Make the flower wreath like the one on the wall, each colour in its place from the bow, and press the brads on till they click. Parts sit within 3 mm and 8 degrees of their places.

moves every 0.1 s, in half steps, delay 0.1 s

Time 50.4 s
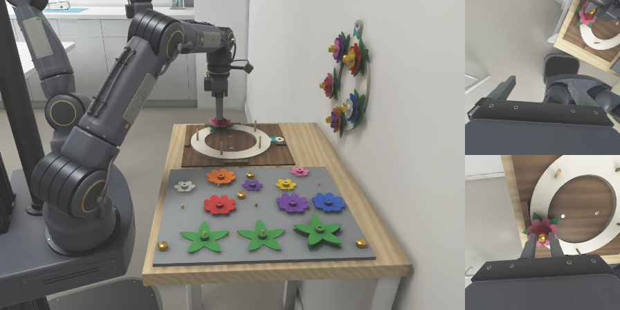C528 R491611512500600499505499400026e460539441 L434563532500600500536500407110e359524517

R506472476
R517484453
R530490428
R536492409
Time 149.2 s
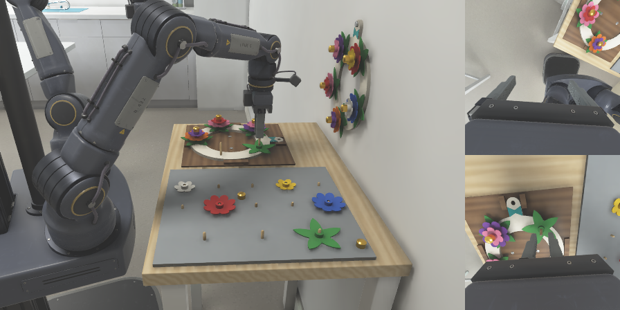C528 R518609474500600500505500400023e468532417 L434563532500600500536500407110e359524517

R461494395
R459498390
R459500390
R461502391
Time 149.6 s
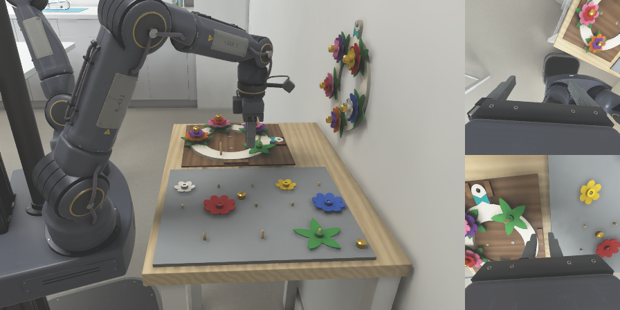C528 R511607454500600500505500400023e458524400 L434563532500600500536500407110e359524517

R460504393
R458508392
R460510393
R461510395
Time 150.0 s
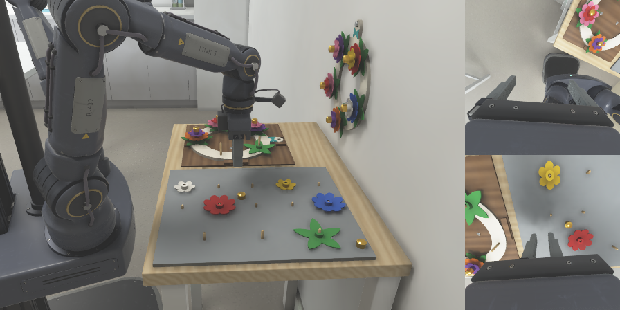C528 R502609431500600500505500400023e446521384 L434563532500600500536500407110e360524517

R464512403
R470512419
R478512442
R487514470
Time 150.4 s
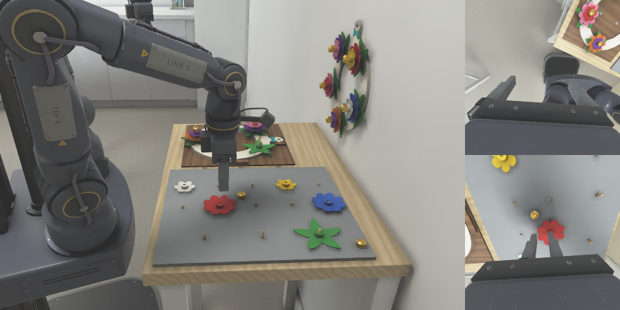C528 R495611411500600500505500400023e434521373 L434563531500600500536500407110e360524517

R496514489
R499510497
hold
hold
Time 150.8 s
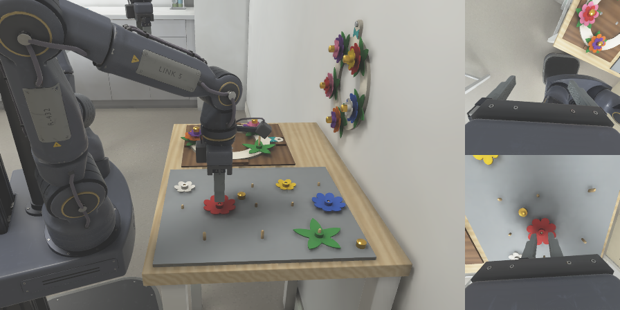C528 R493614407500600500505500400023e433521371 L434563531500600500536500407110e360524517

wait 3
R499498502
hold
R499500502
hold
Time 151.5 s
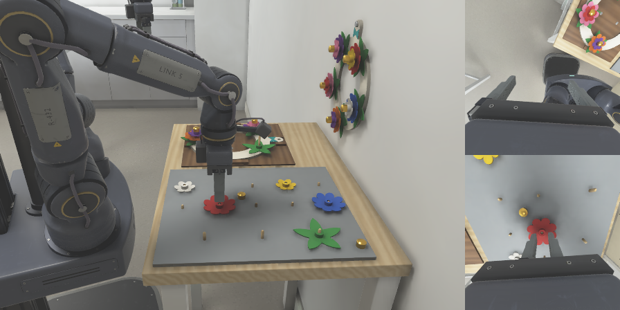C528 R493614407500600500505500400023e433521372 L434563531500600500536500407110e360524517

hold
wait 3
R498512499
R498524499
R498528499
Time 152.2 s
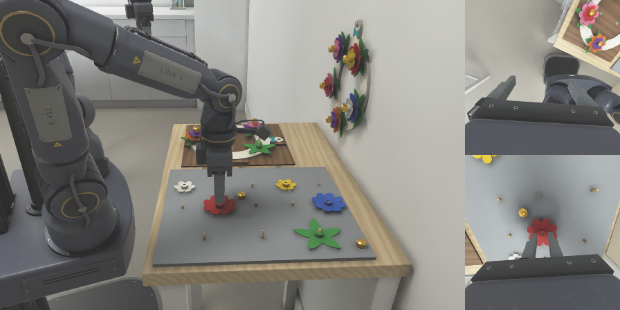C528 R493616408500600500505500400023e433521372 L434563531500600500536500407110e360524517

R500522500
R498514499
R498504499
hold
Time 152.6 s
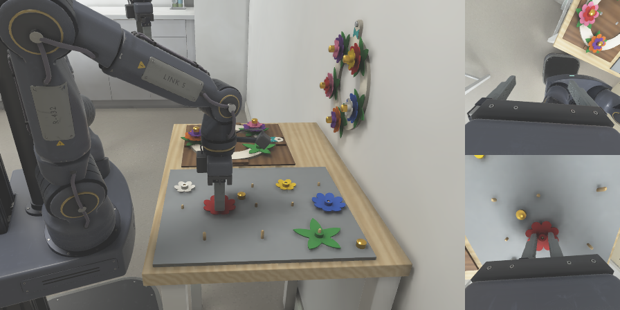C528 R493620408500600500505500400023e436521373 L434563531500600500536500407110e360524517

R498500499500500500493
hold
hold
hold
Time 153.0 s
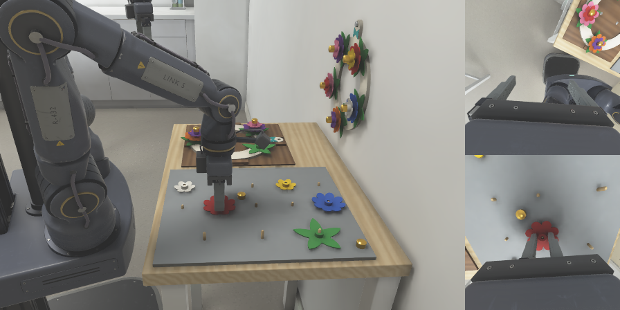C528 R493620408500600500505500400021e436521373 L434563531500600500536500407110e360524517

hold
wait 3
R500492500
R500482500
R498470499
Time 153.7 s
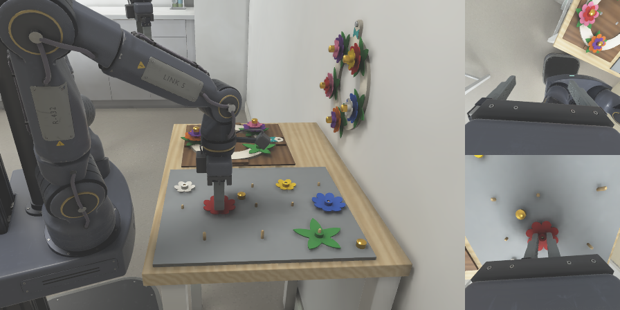C528 R493619408500600500505500400016e435521373 L434563531500600500536500407110e360524517

R499464502
R506466520
R514472541
R525476568
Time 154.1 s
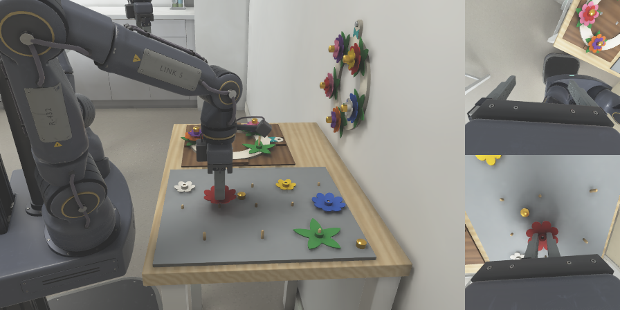C528 R494613409500600500505500400016e434521372 L434563531500600500536500407110e360524517

R533476589
R535482599
R536486601
R535490599
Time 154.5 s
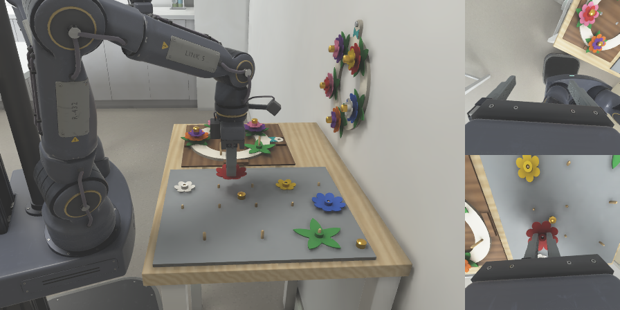C528 R500608426500600500505500400016e444521381 L434563531500600500536500407110e360524517

R534492600
R534494600e548514578
R536496597
R535498599
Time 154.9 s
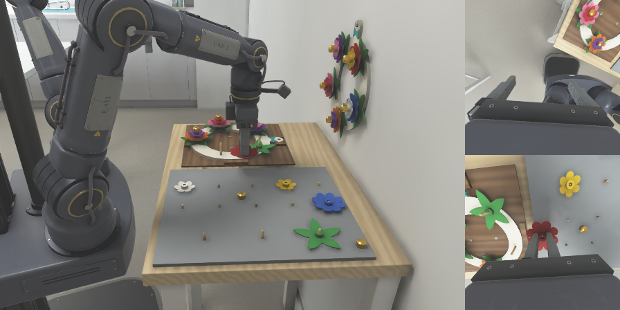C528 R508607447500600500505500400016e456523396 L434563532500600500536500407110e360524517

R534500596
R530500590
R528502576
R520502553
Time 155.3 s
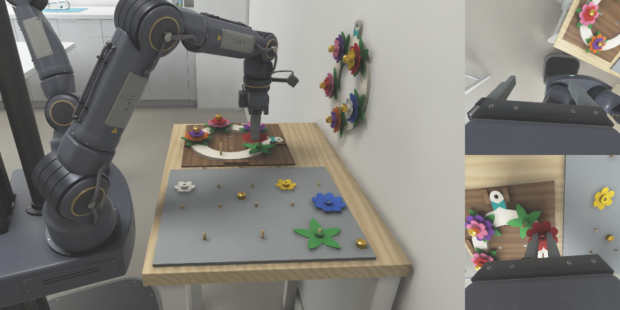C528 R516607468500600499505499400016e465529412 L434563532500600500536500407110e359524517

R513502534
R506500516
R500498504
hold
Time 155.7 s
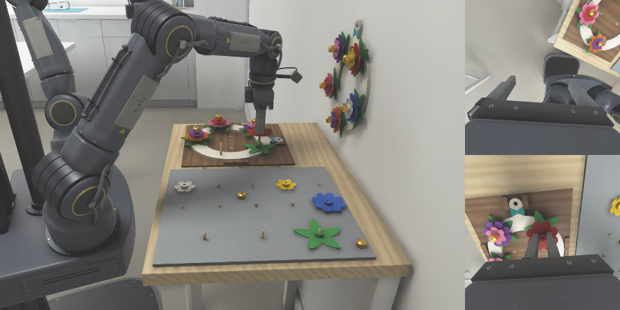C528 R519607476500600500505500400016e468533419 L434563532500600500536500407110e359524517

hold
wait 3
R500500496
hold
hold
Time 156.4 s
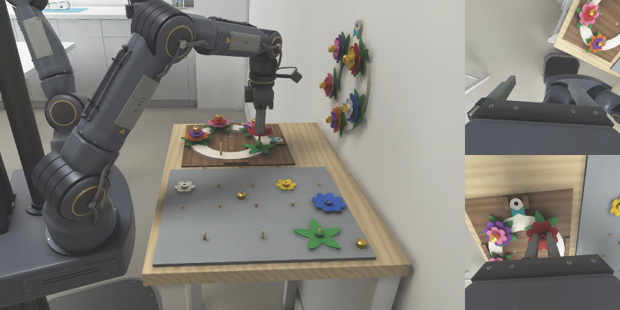C528 R519607476500600500505500400016e468533419 L434563532500600500536500407110e359524517

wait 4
R498502499
R498506499
R496512498
R499518497
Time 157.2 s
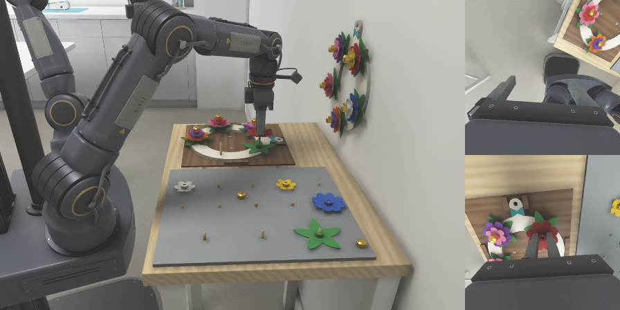C528 R519608476500600500505500400016e468533419 L434563532500600500536500407110e359524517

R499528497
R499534497
R499526497
R499516497500500500507
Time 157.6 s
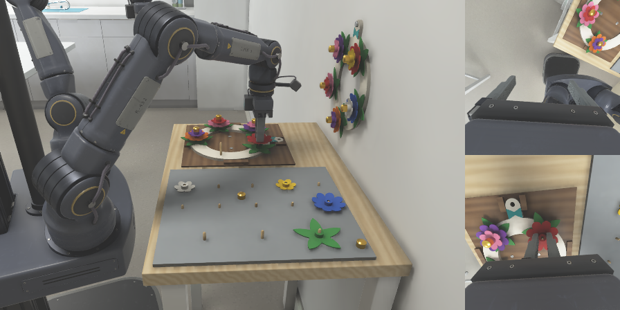C528 R519614476500600500505500400016e469534420 L434563532500600500536500407110e359524517

hold
hold
hold
hold
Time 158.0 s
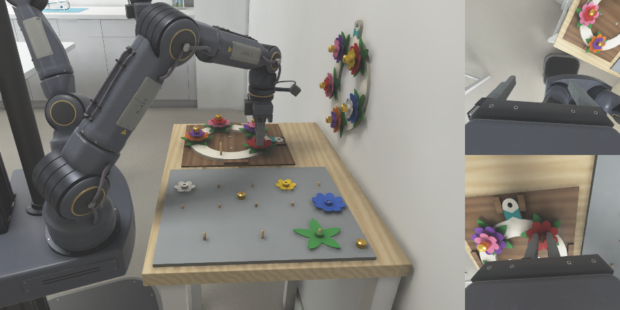C528 R519616476500600500505500400017e469534420 L434563532500600500536500407110e359524517

hold
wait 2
R498490499
R498478499
R498466499
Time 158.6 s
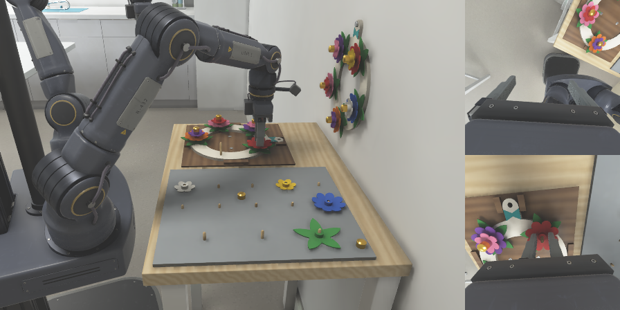C528 R519615476500600500505500400023e469534420 L434563532500600500536500407110e359524517

R500462496
R503470477
R510480457
R517490431
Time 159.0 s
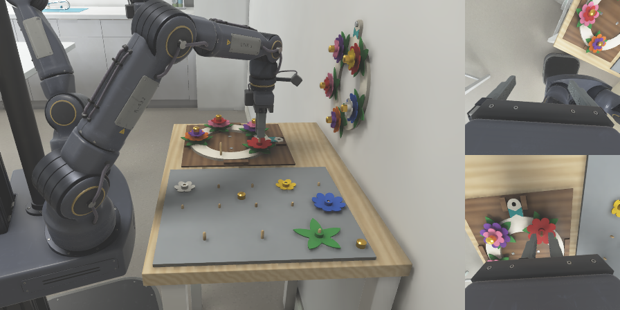C528 R520609475500600500505500400023e468533418 L434563532500600500536500407110e359524517

R523492414
R524498406
R525502404
R524506406
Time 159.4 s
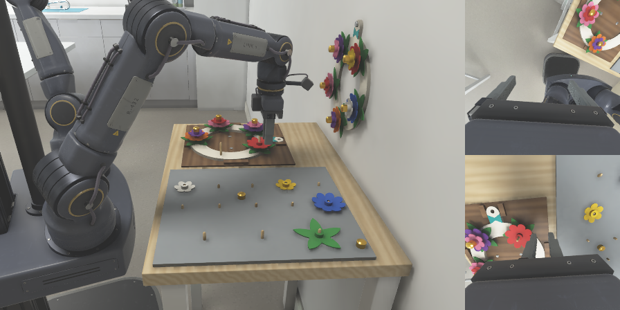C528 R524607459500600500505500400023e467530408 L434563532500600500536500407110e359524517

R523508408
R524512412
R522514416
R517512433
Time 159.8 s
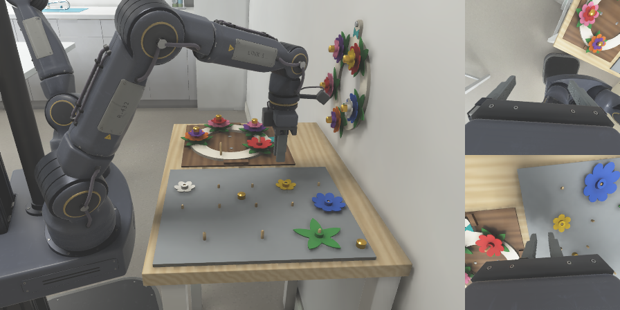C528 R529609439500600500505500400023e466528399 L434563532500600500536500407110e359524517

R510512452
R505514474
R500516491
R498510499
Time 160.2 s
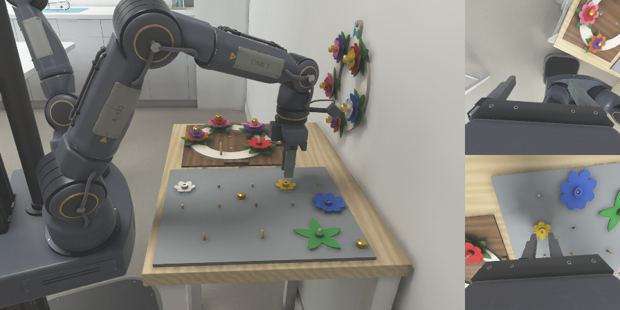C528 R532612429500600500505500400023e466528395 L434563531500600500536500407110e359524517

hold
hold
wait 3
R499498502
hold
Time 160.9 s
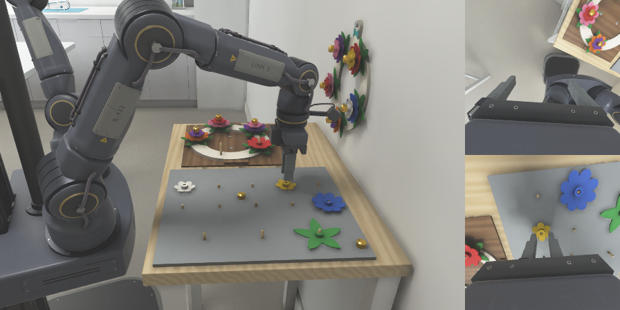C528 R532614429500600500505500400023e466529395 L434563531500600500536500407110e359524517

hold
hold
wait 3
R497514501
R496528500
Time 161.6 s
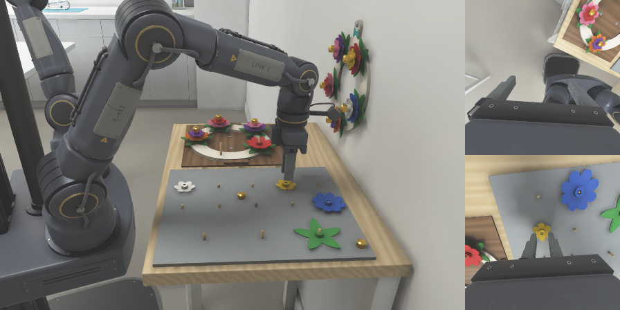C528 R532614429500600500505500400023e466529395 L434563531500600500536500407110e359524517

R496532498
R498524499
R498512499
hold
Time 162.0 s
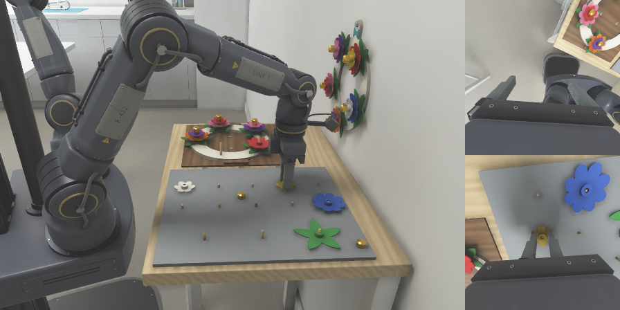C528 R532620429500600500505500400023e468530396 L434563531500600500536500407110e359524517

hold
R498502499500500500497
hold
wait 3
R498502499500500500497
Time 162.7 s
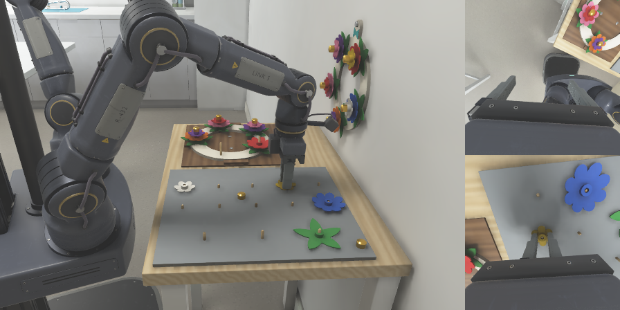C528 R532620429500600500505500400020e468530396 L434563532500600500536500407110e360524517

hold
R498502499500500500497
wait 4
R498494499
R498484499
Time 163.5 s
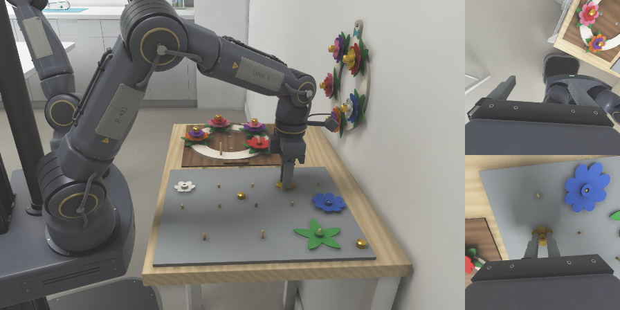C528 R532620429500600500505500400017e468530396 L434563532500600500536500407110e360524517

R500470500
R499462502
R493462516
R487466538
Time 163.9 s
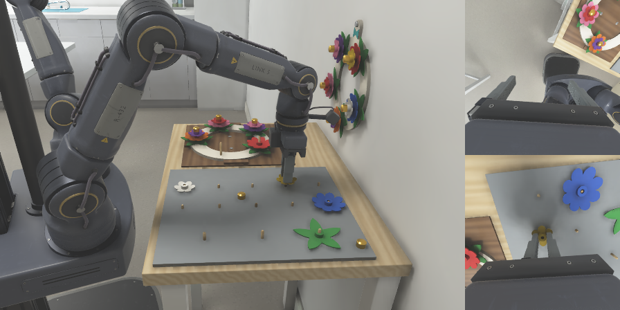C528 R532615429500600500505500400017e467529395 L434563531500600500536500407110e359524517

R480468565
R475472587
R472480597
R471486601
